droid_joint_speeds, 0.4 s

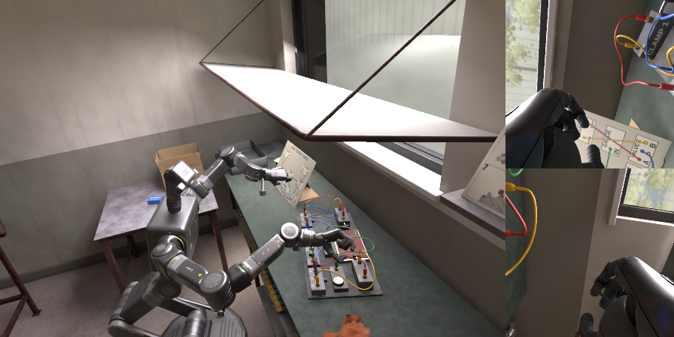R joints 108 45 -84 82 29 -50 4, 757 -327 254, 65 -62 -44, 75 60 27, 13, tips 17 27 106, 17 67 108, 6 43 74, -10 41 67, -22 39 60. L joints 131 44 -101 112 51 -101 47, 556 282 235, 18 66 -73, -98 2 -22, 13, tips 17 -27 107, 17 -67 108, 6 -44 74, -10 -40 66, -22 -39 60. Torso joints 175. Base. Camera 541 -1183 1025, -8 90 -42, 99 3 -13

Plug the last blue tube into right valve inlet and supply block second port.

[0.00, 0.00, 0.00, -0.01, 0.00, 0.00, 0.00, 0.87, 0.000, 0.000, 0.000, 0.000, 0.000, 0.000, 0.000, 0.000, 0.000, 0.000, 0.000, 0.000, 0.000, 0.000, 0.000, 0.22, 0.43, 0.25, 0.00, 0.69, -0.20, -0.14, 0.86, 0.000, 0.000, 0.000, 0.000, 0.000, 0.000, 0.000, 0.000, 0.000, 0.000, 0.000, 0.000, 0.000, 0.000, 0.000, -0.001, 0.000, 0.000, 0.000]
